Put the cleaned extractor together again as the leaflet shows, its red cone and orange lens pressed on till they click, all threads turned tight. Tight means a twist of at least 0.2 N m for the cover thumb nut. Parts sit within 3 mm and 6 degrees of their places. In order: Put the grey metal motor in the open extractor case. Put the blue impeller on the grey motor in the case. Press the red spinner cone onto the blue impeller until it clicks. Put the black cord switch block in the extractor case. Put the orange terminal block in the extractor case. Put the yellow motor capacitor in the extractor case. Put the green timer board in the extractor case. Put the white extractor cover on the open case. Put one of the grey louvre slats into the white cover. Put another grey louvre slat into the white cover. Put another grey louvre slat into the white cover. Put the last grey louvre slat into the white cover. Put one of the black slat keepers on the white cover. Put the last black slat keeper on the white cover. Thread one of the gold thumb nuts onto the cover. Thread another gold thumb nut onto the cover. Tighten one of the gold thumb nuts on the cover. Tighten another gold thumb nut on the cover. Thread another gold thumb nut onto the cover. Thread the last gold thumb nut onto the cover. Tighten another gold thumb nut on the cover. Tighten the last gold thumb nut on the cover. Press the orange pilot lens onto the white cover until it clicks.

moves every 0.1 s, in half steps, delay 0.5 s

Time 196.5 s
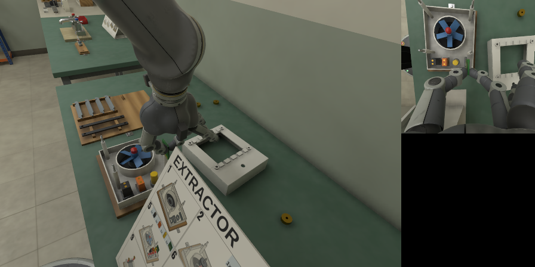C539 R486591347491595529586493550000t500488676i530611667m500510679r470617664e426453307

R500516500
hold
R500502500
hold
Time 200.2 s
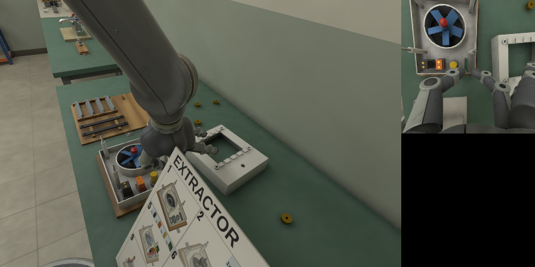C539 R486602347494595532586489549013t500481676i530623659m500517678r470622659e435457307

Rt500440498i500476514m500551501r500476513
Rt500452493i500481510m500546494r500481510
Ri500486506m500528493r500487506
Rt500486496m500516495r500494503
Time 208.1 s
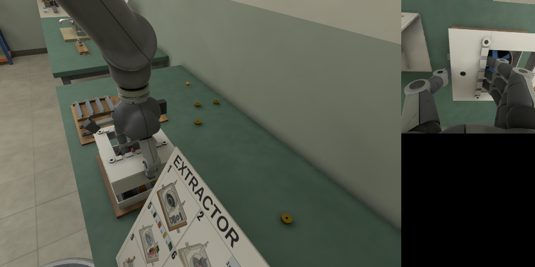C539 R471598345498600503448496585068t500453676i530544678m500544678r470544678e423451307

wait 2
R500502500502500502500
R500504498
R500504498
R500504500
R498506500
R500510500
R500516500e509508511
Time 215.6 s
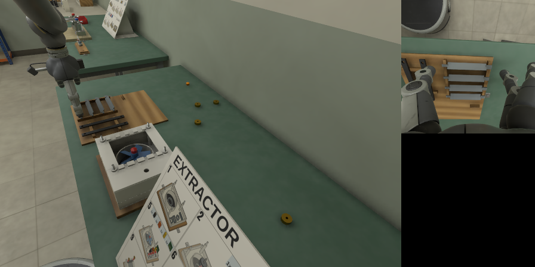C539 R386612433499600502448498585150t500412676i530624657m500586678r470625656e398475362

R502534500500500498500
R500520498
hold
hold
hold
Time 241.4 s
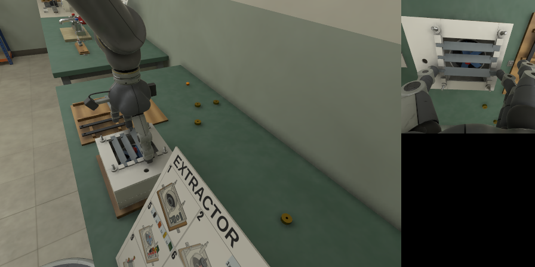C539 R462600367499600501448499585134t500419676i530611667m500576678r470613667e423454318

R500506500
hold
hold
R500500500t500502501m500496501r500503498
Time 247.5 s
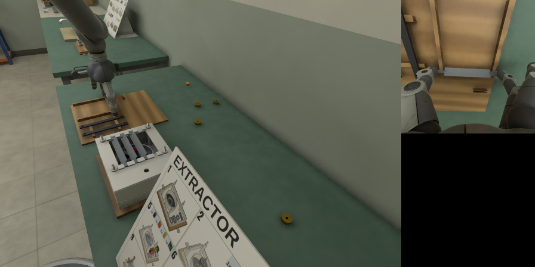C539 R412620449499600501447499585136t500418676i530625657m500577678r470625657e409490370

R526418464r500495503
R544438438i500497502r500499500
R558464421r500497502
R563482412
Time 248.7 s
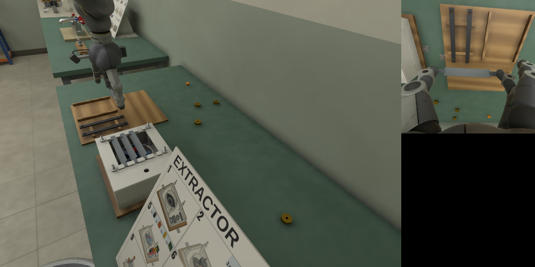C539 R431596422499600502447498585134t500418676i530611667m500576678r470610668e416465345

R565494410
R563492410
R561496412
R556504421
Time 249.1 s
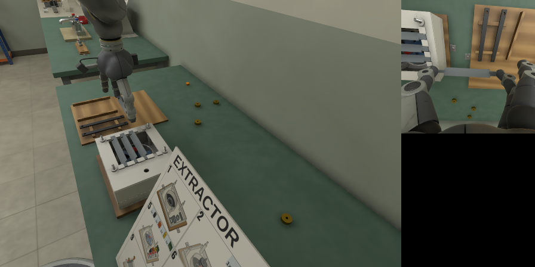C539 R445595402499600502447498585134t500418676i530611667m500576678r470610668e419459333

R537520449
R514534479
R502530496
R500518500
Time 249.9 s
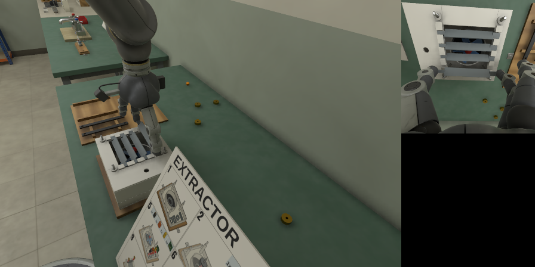C539 R467596370499600501448498585135t500418676i530611667m500576678r470610668e425455318

R500500500
R498500502
R498500502
hold
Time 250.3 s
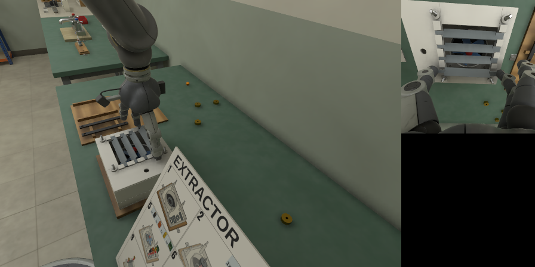C539 R467599370499600501448499585134t500418676i530611667m500576678r470610668e426456319

hold
R500502500500498500500
R498504502
R498504502
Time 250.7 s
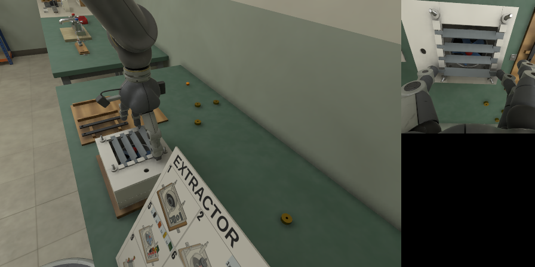C539 R467600370500600501448499585134t500418676i530611667m500576678r470610668e426456319

R500504500
R500504500
R500504500500500498500
R500504500
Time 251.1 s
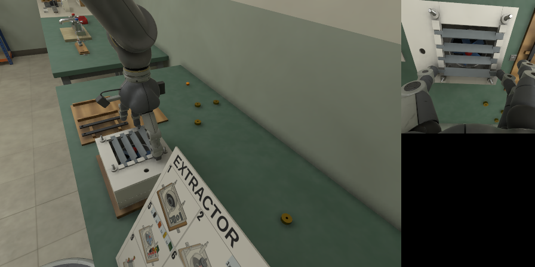C539 R467600370500600501447499585134t500418676i530611667m500576678r470610668e427456320

hold
hold
R500500500t500502500m500498500
R500498500t500499500m500499500
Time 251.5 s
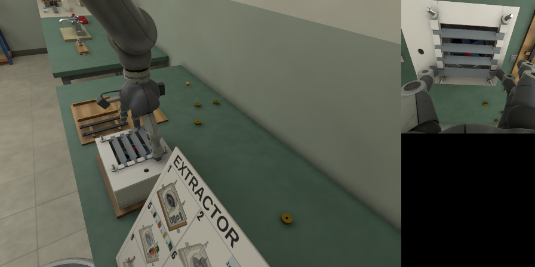C539 R467601370500600501447499585134t500418676i530611667m500576678r470610668e427457320

R500496500t500498500m500502500
R500494500t500497500m500503500
R500482500t500496500m500504500
R500470500i500504497m500506500r500505497
R500476500t500498500i500509494r500509493
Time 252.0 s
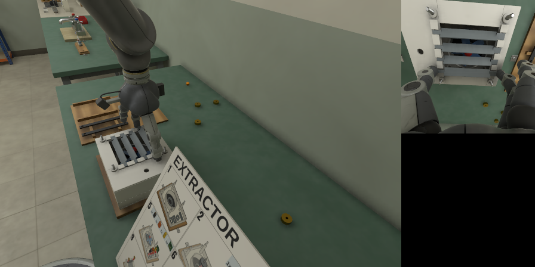C539 R467601370500600501447500585135t500418676i530611667m500576678r470610668e427457320

Ri500511492r500511492
Rt500501500i500509493r500509493
Rr500506495
R496498502t500506500i500504496m500495500r500503497
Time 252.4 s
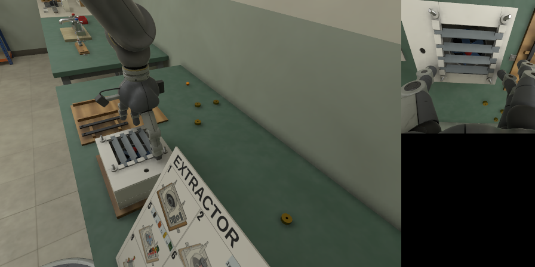C539 R467599370500600501447500585141t500415676i530611667m500579678r470610668e426456319

R487486511t500512500m500487500
R472474523
R445480543502500502500t500509500m500488500
R426494559t500506500m500488500
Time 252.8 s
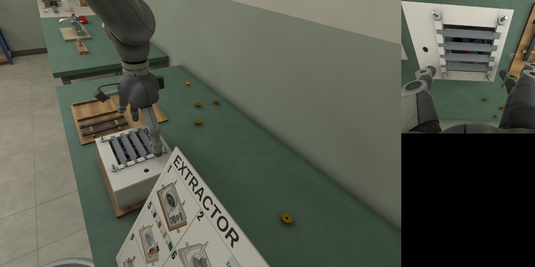C539 R467596370500600501447500585147t500414676i530621660m500584678r470623659e424455318

R419502568502500502500t500505500m500487500
R417502570t500506499m500488500
R417502566504500502500t500507499m500488500
R417502566t500508499m500487500
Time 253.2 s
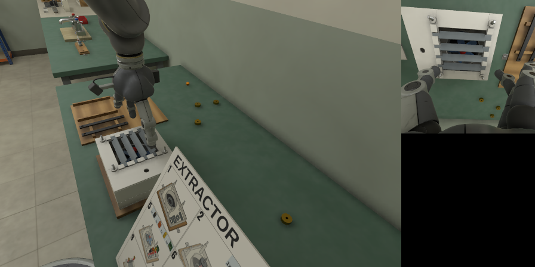C539 R463593374500600501447499585125t500424676i530621660m500572678r470621661e422453318

R419504566504500502500t500509500m500488497
R421512564t500510500m500488491
R439534550t500510500m500487484
R458558534502500502500t500510500m500488485
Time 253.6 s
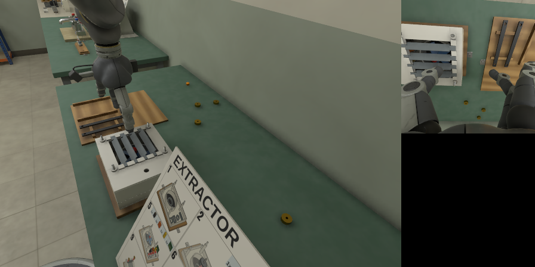C539 R444593389499600502447498585104t500431676i530621660m500558678r470620661e417453323

R480568518t500509500m500489491
R493568505t500512494m500490497
R500558498t500512489m500489499
R502546496t500512486m500493500
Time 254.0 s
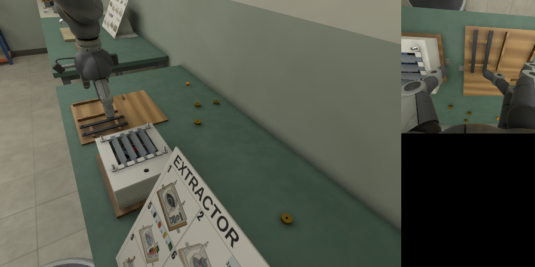C539 R427595403498600504448496585079t500440676i530621660m500542672r470620661e413455331

R502528498t500513487m500495500
R500514500t500510491m500496500
R500506500t500508496
R500504500t500505499
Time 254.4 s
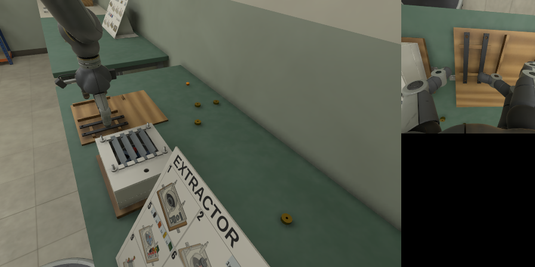C539 R423610407497600504448495585052t500452673i530621660m500528661r470620661e415463342

Rt500505501
R500500498t500508500
Rt500506500
Rt500505500
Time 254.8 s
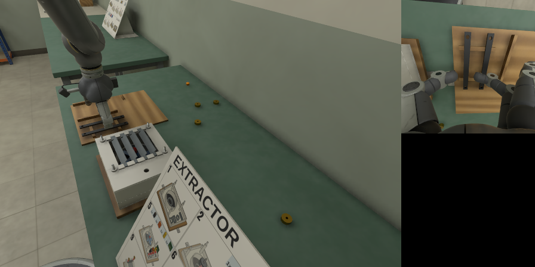C539 R423615407497600504448495585031t500467658i530621660m500521660r470620661e417466346

Rt500500499i500504497m500498499
Rt500500499i500501499m500497499r500501499
R502502500i500503497m500499500r500504496
R502514500t500502499i500499500m500498499r500502498
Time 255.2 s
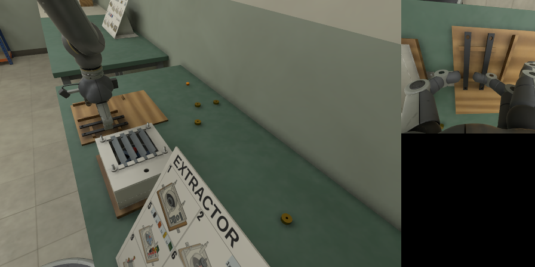C539 R423616406497600505448495585023t500474658i530621660m500520660r470620661e417466346

R502528500t500502501i500502498m500502501r500505496
R500536500t500502501
R500532500502500498500
R500518498i500501499r500504496
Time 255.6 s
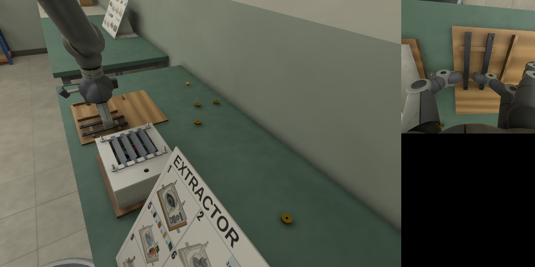C539 R423616406497600505448495585019t500476657i530622659m500518659r470620661e417466346

R500506498
Rr500503497
Rr500505496
Rt500504500m500496500r500504497
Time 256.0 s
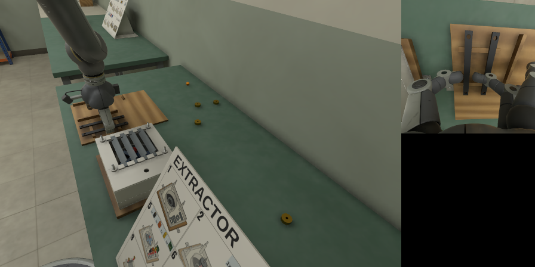C539 R423622407497600504448495585018t500477658i530624657m500519660r470622660e418470349

Rt500505500m500495500
Rt500505500m500495500
Rt500504500m500495500
Rt500504500m500495500
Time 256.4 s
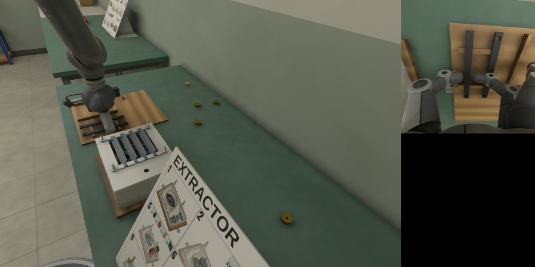C539 R423624406498600505448494585018t500478658i530624657m500520660r470621660e418471351

Rt500499500m500499500
Rt500500499i500497503m500497498r500499500
Rt500500498i500495505r500497503
R500498500t500502499i500493506m500496498r500496503
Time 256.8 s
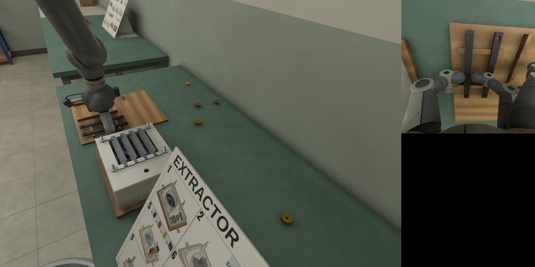C539 R423623406498600505448494585010t500482658i530624657m500515660r470624658e418471351

R500480500i500492506r500498502
R500458500i500496503r500498502
R502430496i500495504r500496503
R507412489t500502499i500495503r500498502
R525416468
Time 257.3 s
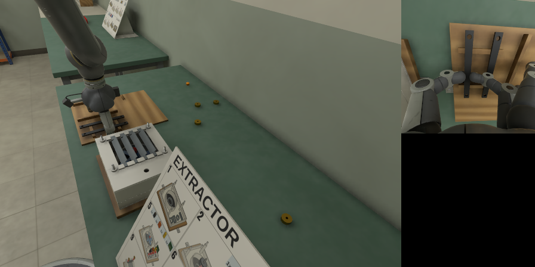C539 R423623406498600505448494585007t500482658i530623659m500513660r470620661e418471351

R546434444
R562456428e502466436
R568476418e506476444
R571486417
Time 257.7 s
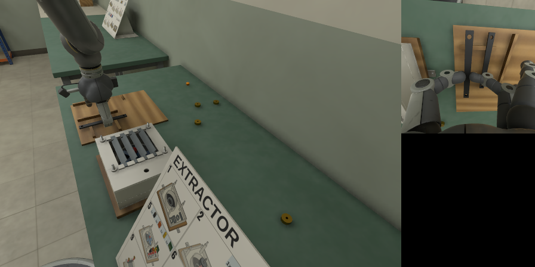C539 R424612406498600506448494585007t500483658i530615665m500513660r470615665e417465345

R571486417
R571484415
R569484414498500500500
R569484416
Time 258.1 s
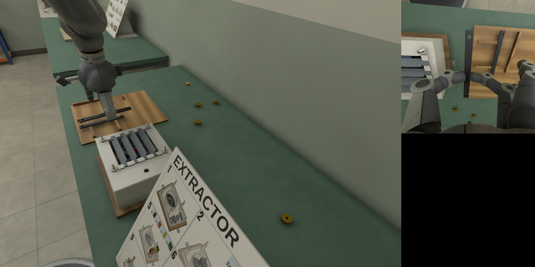C539 R434599393498600506448494585007t500483658i530611667m500513660r470615665e416456330

R571486417
R568490418
R562498426
R539516454
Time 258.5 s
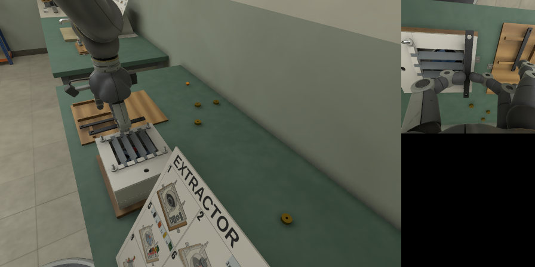C539 R450596375498600506448494585007t500483658i530611667m500513660r470615665e418452318

R516532481
R504530498
R502516500
R500506500
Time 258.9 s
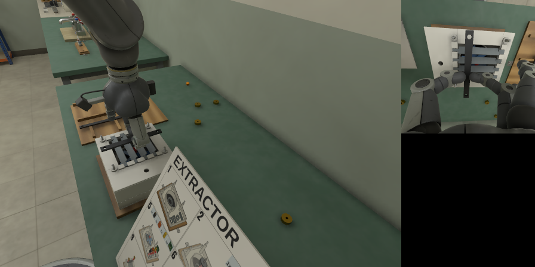C539 R463593358498600506447494585007t500483658i530611667m500513660r470615665e419450308

R498502500
hold
R500500500
R500500500
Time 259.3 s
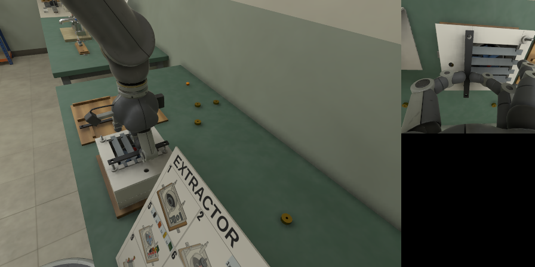C539 R469599352497600505448494585007t500483658i530611667m500513660r470615665e424452308

hold
hold
hold
hold
R498502500
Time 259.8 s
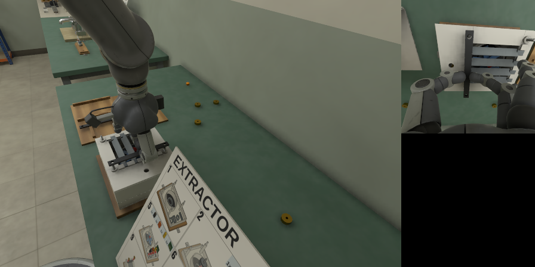C539 R469599352498600505448495585007t500483658i530611667m500513660r470615665e425452308

R498502500500500502500
R498502500
R500504500
R500508500
R500512500t500503498i500500501m500498499
R500518498504500502500
R500522498508500505500
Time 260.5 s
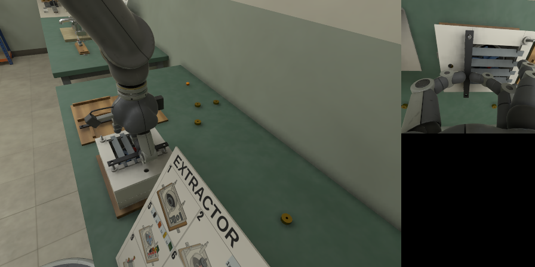C539 R468600352497600505448494585007t500483658i530611667m500513660r470615665e425452308

R502514498508500505500
Rt500502499i500501499
hold
hold
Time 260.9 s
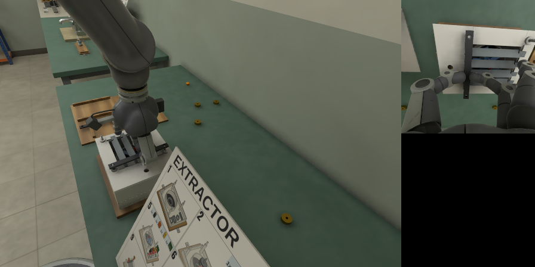C539 R468602352497600505448494585007t500483658i530611667m500513660r470615665e427453309

R500500500i500499500m500498499r500501499
Rt500501500i500499501m500499500
R500498500t500499500m500501500r500501500
R498492502t500497500m500502500
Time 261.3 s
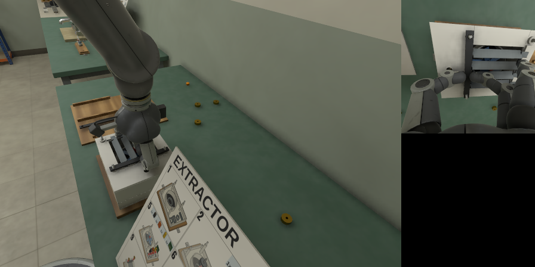C539 R469604352494599509448489585007t500483658i530611668m500513660r470615665e431455307

R495474506t500496500m500504500
R489462513t500495500m500505500r500501499
R468472541498500498500t500497500i500507495m500505500r500505496
R445490569496500498500i500510492r500507494
R435502582i500510492r500508494
R436504582496500498500i500508493r500506495
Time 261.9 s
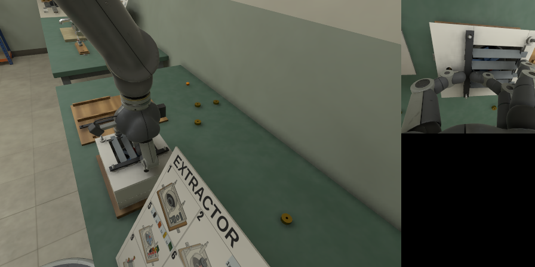C539 R468604352494599509448489585007t500483658i530611668m500513660r470614666e430454307

R438504580
R435504582498500498500r500502498
R436504582496500500500
R436504582496500500500i500501499
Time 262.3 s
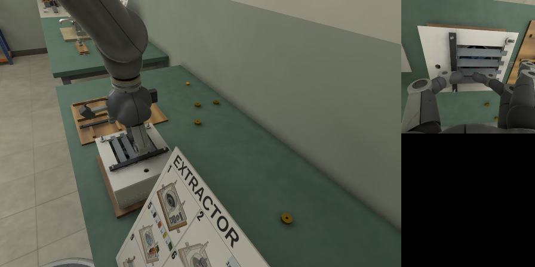C539 R461598361495600508448491585017t500478658i530616664m500519660r470618663e423452310

R436504582498500498500
R434504580498500498500
R434502580498500498500
R436506580498500498500
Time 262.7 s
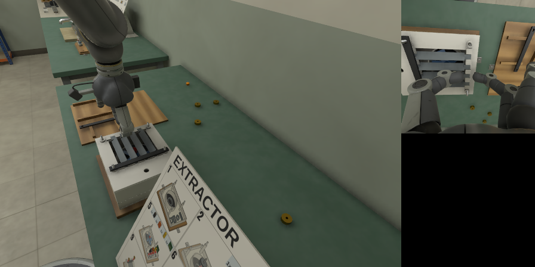C539 R449599377497600506448493585018t500478658i530623658m500520660r470624658e420453320

R440516576
R447526569498498500500
R463544549
R477558526500500498500
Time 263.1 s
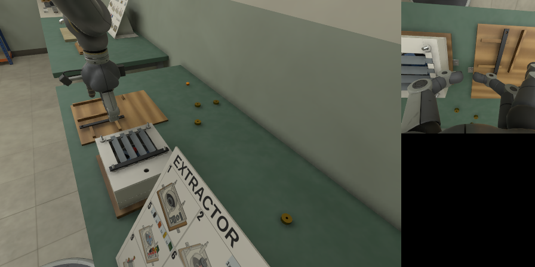C539 R433600397498600502448497586018t500478658i530624657m500520660r470625657e416457332

R491552509
R498536504
R502522500
R500512498
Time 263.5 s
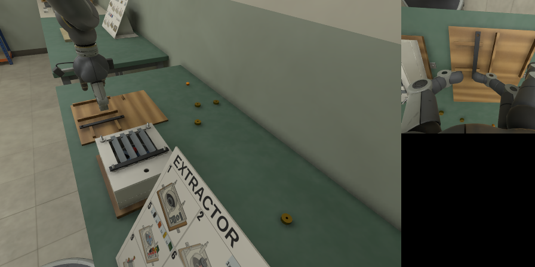C539 R420603414499600500448500585018t500478658i530625657m500520660r470625657e412463345

R500504498
R500502500
hold
R502500500
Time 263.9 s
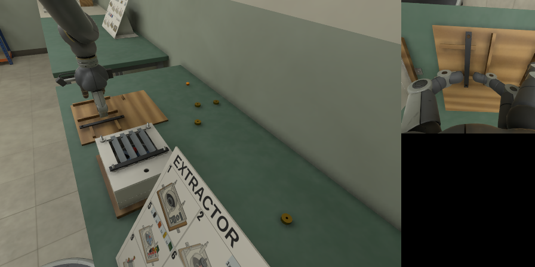C539 R417614417500600499448501585018t500478658i530625657m500520660r470625657e412470353

hold
hold
hold
hold
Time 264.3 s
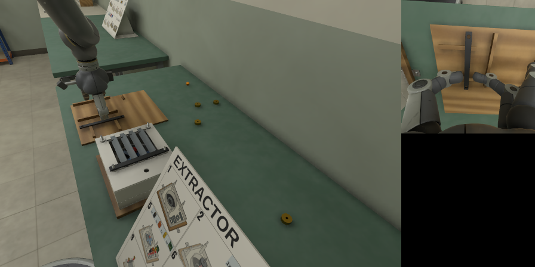C539 R417616417500600500448500585018t500478658i530625657m500520660r470625657e412471354

hold
R498500500
hold
R498500500
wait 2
R500514498
R500528498
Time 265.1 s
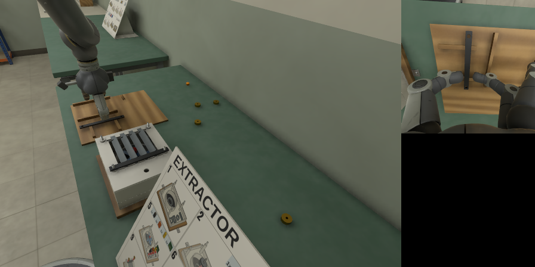C539 R417616417500600500448500585018t500478658i530625657m500520660r470625657e412471354

R502536498
R502532500e500518516
R500518498e497510510
Re498502502
hold
